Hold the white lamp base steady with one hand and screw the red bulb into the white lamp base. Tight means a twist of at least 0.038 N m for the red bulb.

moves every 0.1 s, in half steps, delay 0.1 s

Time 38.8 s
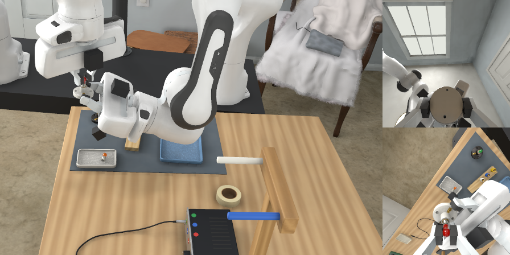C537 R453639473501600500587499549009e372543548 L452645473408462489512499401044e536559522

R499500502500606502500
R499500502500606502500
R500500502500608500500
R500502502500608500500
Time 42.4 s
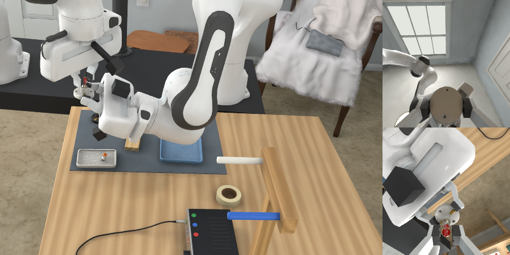C537 R453639473500600500460500408016e345564519 L452645473408462488513499401044e536559522

R500500500502416500500
R500502500500458500500
R502500501498486500500
hold
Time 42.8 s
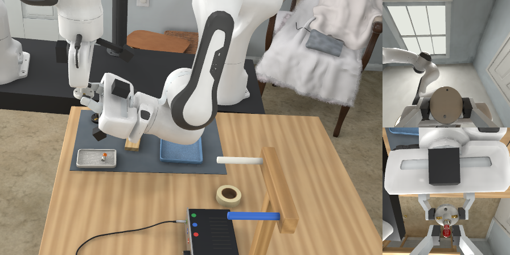C537 R453639473500600500512500401014e343568516 L452645473408462489513499401044e536559522

R500500500500500500497
hold
hold
hold
R500500502500550500497
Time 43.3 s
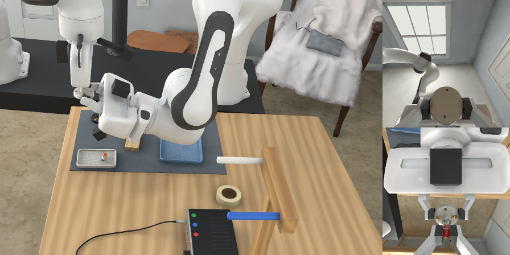C537 R453639473500600500512500401009e343568516 L452645473408462489513499401044e536559522

R500500502500600500500
R500500502500614502500
R500500500502614500500e522466527
R500500500500614500500e522468529
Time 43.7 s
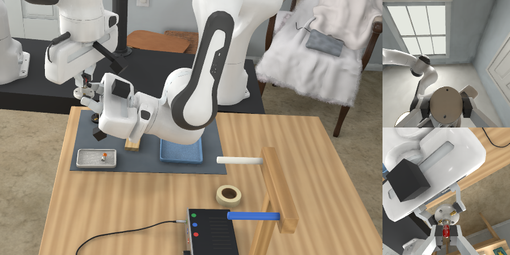C537 R453640473500600500434500425009e347560522 L452645473408462488513500401044e536559522

R500500500500614500500
R500500500500612500500
R498500500500612500500
R498500500500614502500
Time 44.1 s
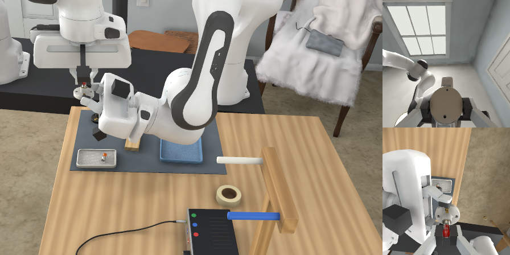C537 R453640473501600501400501504009e354552530 L452645473408462489513500401044e536559522

R500500500500612502500
R498500499499612502500
R498500499499612502500
R498500500500612500500
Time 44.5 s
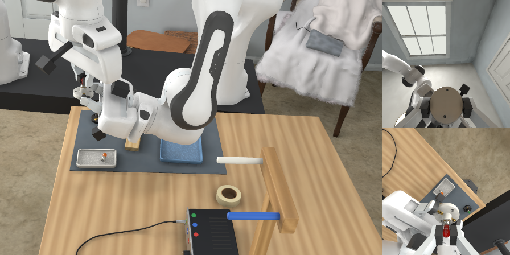C537 R454640473500600500441500581009e364546540 L452645473408462489512500401044e536559522

R498500500500612500500
R498500500500612502500
R498500500500612502500
R498500500500612502500
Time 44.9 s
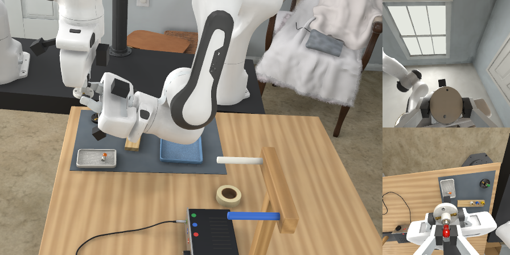C537 R453640473501600500526500596009e372543548 L452645473408462489512499401044e536559522

R498500500500612502500
R500500500500610502500
R499500502500608500500
R499500502500608500500
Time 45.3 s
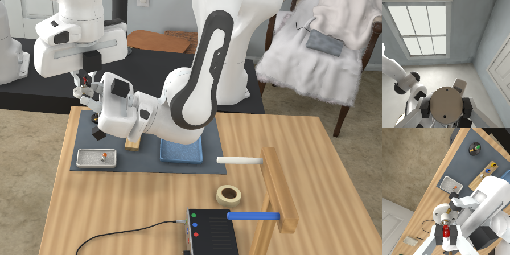C537 R453640473500600500591500541009e375542551 L452645473408462489512499401044e536559522

R500500502502606501500
R500502500502606501500
R500502502500606500500
R499500502500606500500
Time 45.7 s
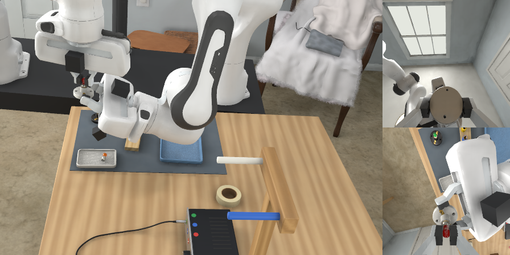C537 R453640473500600500591500458009e376542552 L452645473408462489512499401044e536559522

R500500502500606502507
R500500502502578501500
R500500502502532500500
hold
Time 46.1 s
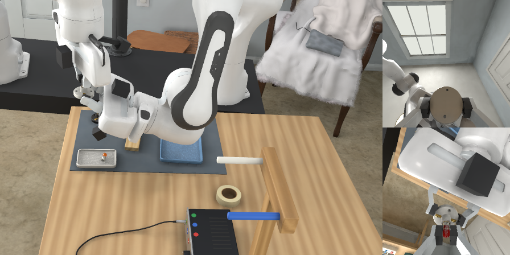C537 R453640473500600500553500415009e377542552 L452645473408462489512499401044e536559522

R500500502
hold
hold
hold
R500500500500454500500
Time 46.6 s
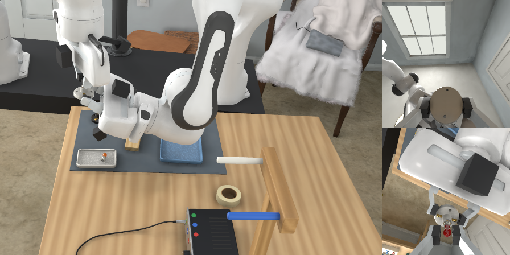C537 R453640473500600500554500416016e377542552 L452645473408462488513499401044e536559522

R500500500500408500500
R500500500500394500500
R500500500500394500500
R500500500500394500500
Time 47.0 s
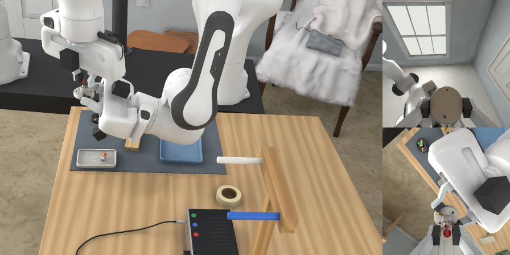C537 R453640473500600501595500468016e376542552 L452645473408462489513499401044e536559522

R500500500500396500500
R500500500500396498500
R500500498500396498500
R500500500498394500500
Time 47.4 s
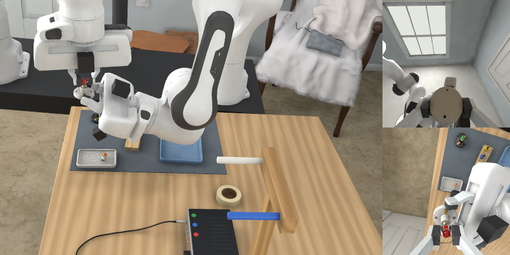C537 R453640473501600501587499548016e376542551 L452645473408462489513499401044e536559522

R500500502498392500500
R498500500500392500500
R500500500500392500500
R500500500500392500500
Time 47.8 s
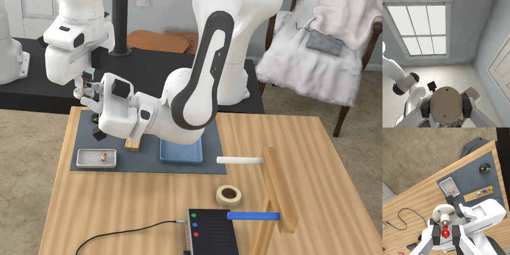C537 R453640473500600500521500598016e375542551 L452645473408462489513499401044e536559522

R500500502500390500500e489502490
R498500499500390500500e484502488
R498500499500392500500
R502500500500392500500
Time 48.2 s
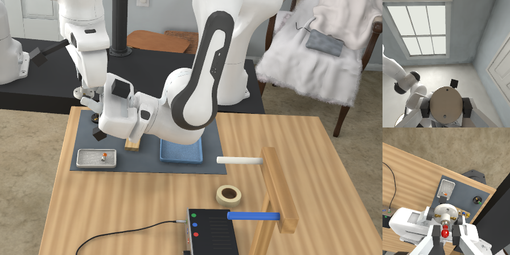C537 R453640473500600500438500579016e373543549 L452645473408462489513499401044e536559522

R502500500500390500500
R500500500502390500500
R500500502502392500500e470510473
R498502499500392500500e462514466
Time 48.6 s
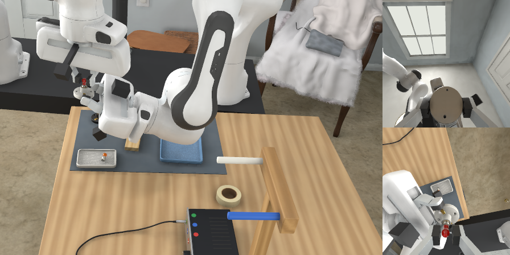C537 R454640473500600500400500503016e368544544 L452645473408462489513499401044e536559522

R498500499500392500500e461516462
R500500500502392500500e461520461
R500500500502390500500
R500500500500390500500
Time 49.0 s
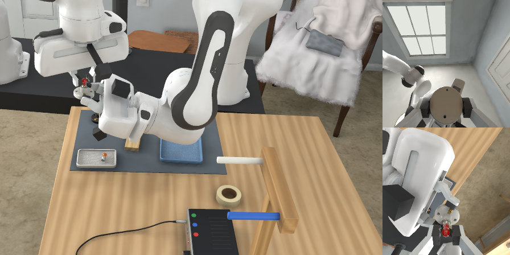C537 R453640473500600500433500426016e359549535 L452645473408462488513499401044e536559522

R500500500500392500494
R500502502502418500500
R500502500502460500500e482520478
R502500500500488500500e491512488
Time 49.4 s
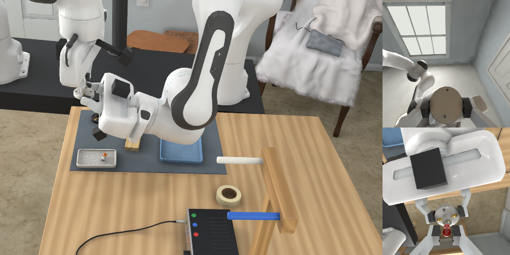C537 R453640473500600500497501400011e352555528 L452645473408462489513499401044e536559522

R502500500500496500497
hold
hold
hold
R500500502500502500497
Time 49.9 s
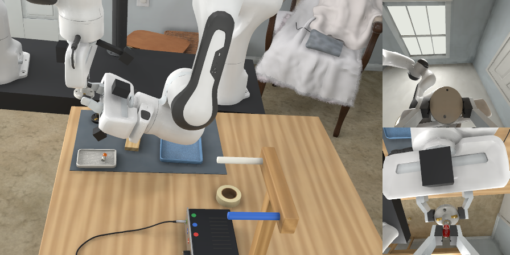C537 R453640473500600500501500400009e351555527 L452645473408462489513499401044e536559522

hold
hold
R500500500500508500500
R500500500500548500500
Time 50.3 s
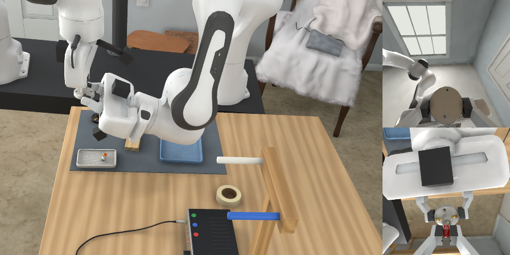C537 R453640473500600500497500400009e351555527 L452645473408462489513499401044e536559522

R500500502500592500500
R500500502500612500500
R500500500500614500500
R500500500500614502500
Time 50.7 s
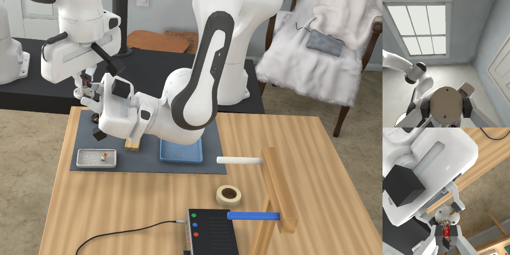C537 R453640473501600500426501433009e359549535 L452645473408462488513500401044e536559522

R500498500500614502500
R500500500500612500500
R500500498498612500500
R500500498499612502500
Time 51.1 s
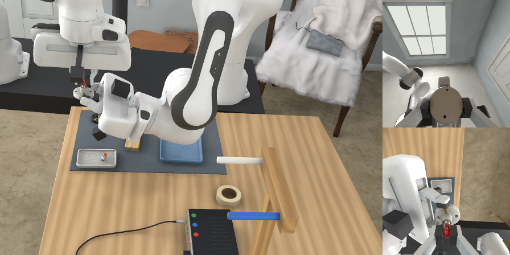C537 R454640473500600500401500516009e368544544 L452645473408462488513500401044e536559522

R498500500500612502500
R498500499500612500500
R498500499498612500500
R498500499500610502500
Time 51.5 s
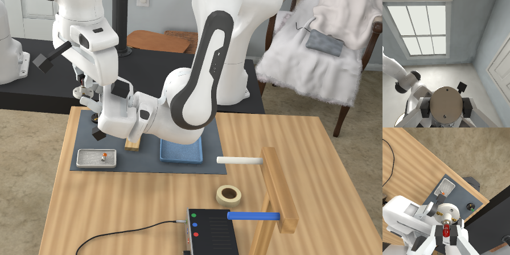C537 R454640473501600500451500587009e373542549 L452645473408462489512500401044e536559522

R498500500500608502500
R498500500500608502500
R499500502500606500500
R498502500500606500500
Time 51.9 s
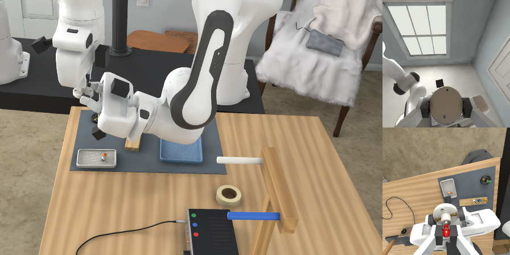C537 R453640473501600500534500594009e375542551 L452645473408462489512499401044e536559522

R498500500500606502500
R498500500502606501500
R499500502502608500500
R500500502500608500500
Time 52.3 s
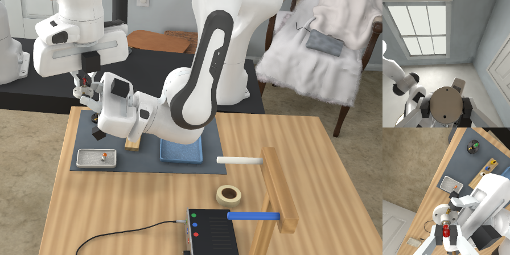C537 R453640473501600500593499536009e377542552 L452645473408462489512499401044e536559522

R500500502500606502500
R500502502502606501500
R500502502502606500500
R500500502500606500500
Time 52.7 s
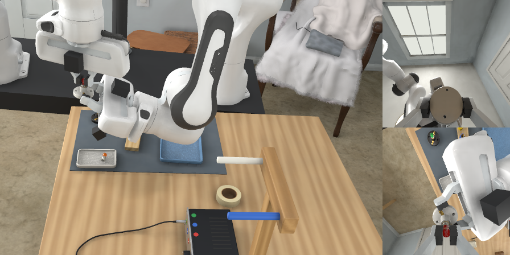C537 R453640473500600500588500453009e377542553 L452645473408462489512499401044e536559522

R500500502500606500500
R500500502502588500507e508500508
R500500502502546500500
hold
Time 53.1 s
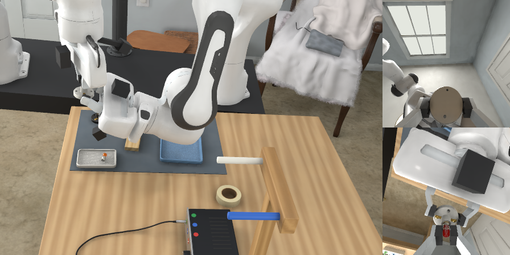C537 R453640473501600500543500410013e379542554 L452645473408462489513499401044e536559522

hold
hold
hold
R500500500500452502500
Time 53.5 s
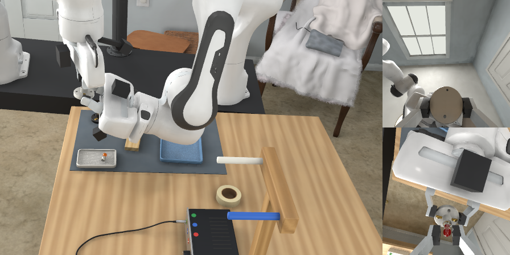C537 R453640473501600500544500410016e379542554 L452645473408462489513499401044e536559522

R500500500500404500500
R500500500500390500500
R498500500500392500500
R500500500500392500500
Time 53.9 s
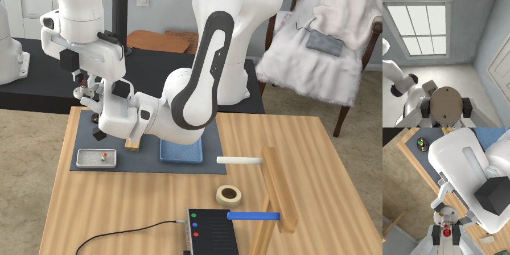C537 R453640473500600501595500469016e378542554 L452645473408462489513499401044e536559522

R500500500500392500500
R500500500500392500500
R500500500500394500500
R500500500500394500500
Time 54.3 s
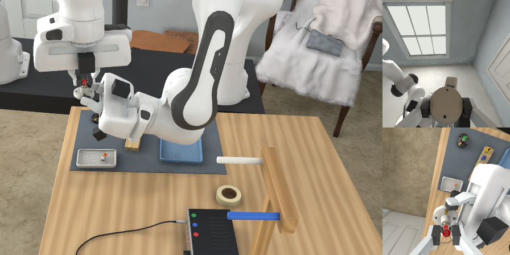C537 R453640473500600501586500551016e378542553 L452645473408462489513499401044e536559522

R500500500500392498500
R500500500500392498500
R498500500500394500500
R500500500500394500500
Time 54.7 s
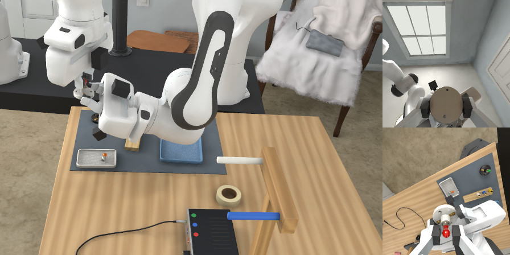C537 R453640473500600501518499598016e378542553 L452645473408462489513499401044e536559522

R500500500500392500500
R500500500500392500500
R500500500500394498500
R500500500500394498500
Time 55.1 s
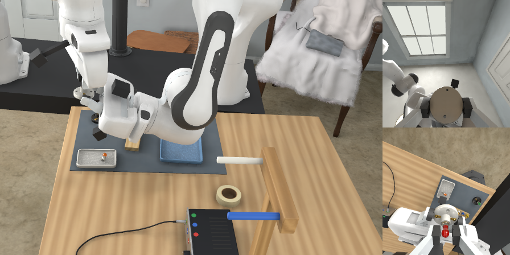C537 R453640473500600501437500578016e378542553 L452645473408462489513499401044e536559522

R500500500500394500500
R500500500500394500500
R500500500500392500500
R500500500500392500500
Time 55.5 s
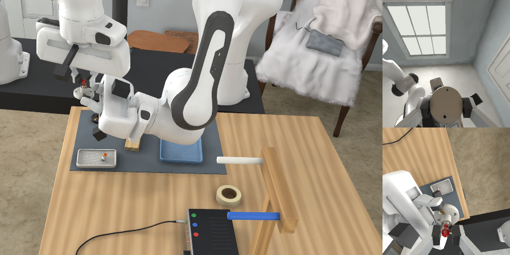C537 R453640473500600500400500504016e377542553 L452645473408462489513499401044e536559522

R498500499500394500500
R500500500500394498500e492500494
R500500502500392500500
R498502500500396500494
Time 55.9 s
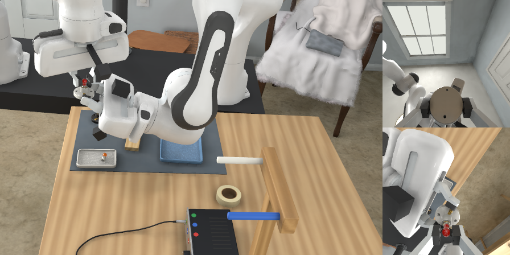C537 R453640473500600500431500427016e376542552 L452645473408462489513499401044e536559522

R500500500500428500500
R500500500500466500500
R500500500500490500500
R500500500500498500497
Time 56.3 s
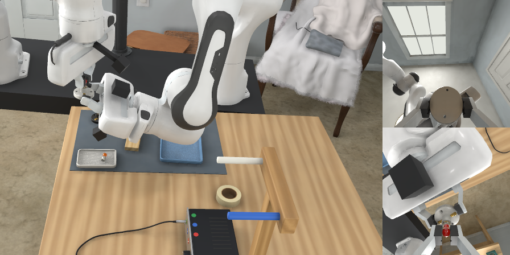C537 R453640473500600500462500408011e376542551 L452645473408462489513499401044e536559522

hold
R500500500500500500497
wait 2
R500500500500548500500
R500500500500594500500
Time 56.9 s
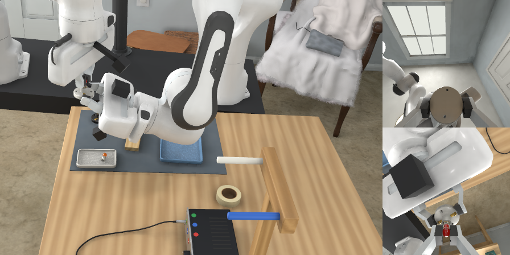C537 R453640473500600500457500410009e376542552 L452645473408462489513499401044e536559522

R500500500502606500500
R500500500502606500500
R500500500500606500500
R500500500500606500500
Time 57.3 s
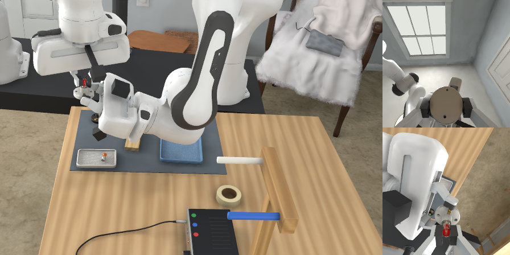C537 R453640473500600500404500471009e377542552 L452645473408462489513500401044e536559522

R500500500500604500500
R500500498500604500500
R500500500500606500500
R498500499500606500500
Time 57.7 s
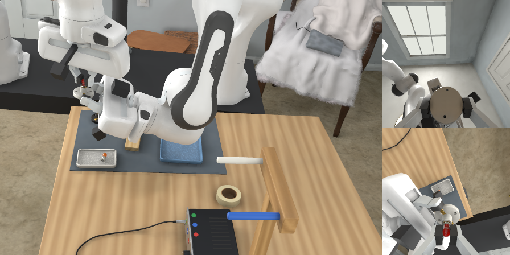C537 R454640473500600500415500552009e377542553 L452645473408462489513500401044e536559522

R498500500500604500500
R498500500500604502500
R500500500500604502500
R500500500500604500500
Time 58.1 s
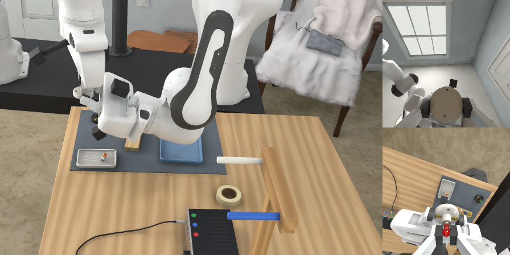C537 R453640473500600500481500598009e378542553 L452645473408462489512499401044e536559522

R498500500500606500500
R498500500502606500500
R498500500502604500500
R498500500500604500500
